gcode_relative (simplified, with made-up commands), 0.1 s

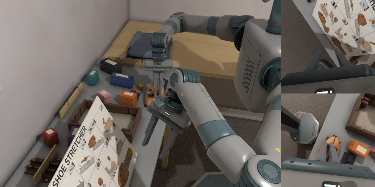R 442 -204 57, 0 30 -95, 100 0 0, 12. L 502 313 192, 30 5 -95, 75 -63 20, 60. Base. Camera 587 1065 905, -4 -83 -55, -100 4 2

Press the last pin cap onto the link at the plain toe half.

T1 G91 G1 X0.1 Y0.2 Z-1.2 A0.0 B0.0 C0.0 S0.2
